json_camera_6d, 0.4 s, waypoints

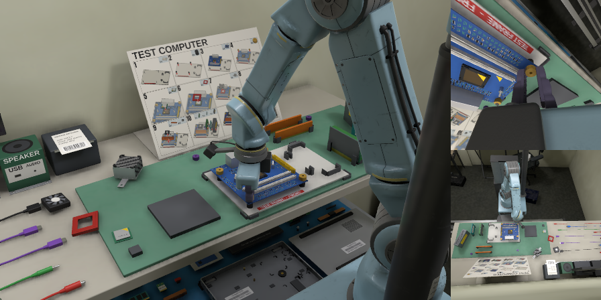R 55 90 979, 2 87 50, -15 50 -85, 16. Base. Camera 625, -2 -86 -50
{"arm": {"position": [0.055, 0.090, 0.979], "rotation": [0.988, 0.056, -0.144, -0.152, 0.497, -0.854], "gripper": 0.016}, "base": [0.000, 0.000, 0.000]}

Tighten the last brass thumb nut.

{"arm": {"position": [0.052, 0.088, 0.981], "rotation": [0.979, -0.122, 0.163, 0.203, 0.487, -0.850], "gripper": 0.031}, "base": [0.000, 0.000, 0.000]}
